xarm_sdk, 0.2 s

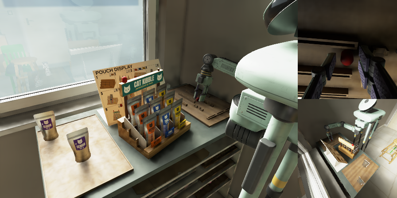R 682 -269 34, -2 24 -97, -100 -9 0, 38. Base. Camera -21 570 585, 74 -48 -48, -54 -84 0
arm.set_servo_cartesian([682.3, -269.3, 34.1, -179.9, 13.8, -84.7])
arm.set_gripper_position(272)
base.move(0.0, 0.0, 0.0)

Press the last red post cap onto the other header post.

arm.set_servo_cartesian([682.9, -269.1, 32.7, -179.9, 13.8, -84.7])
